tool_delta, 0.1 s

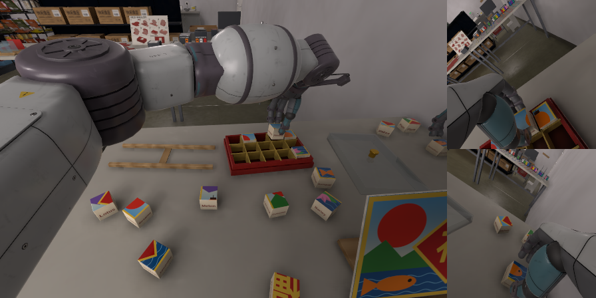R 754 368 511, 0 100 0, -7 1 100, 52, tips 22 22 154, 30 94 155, 5 94 154. L 194 348 556, -10 99 -11, 13 -10 -99, 39, tips 21 -28 153, 30 -88 155, 5 -88 155. Base. Camera 431, 0 63 77, 100 0 0

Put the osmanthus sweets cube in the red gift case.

R500500505500500500501t500499500 L503497501500500500485t500490498i500506499m500504499 B500500500
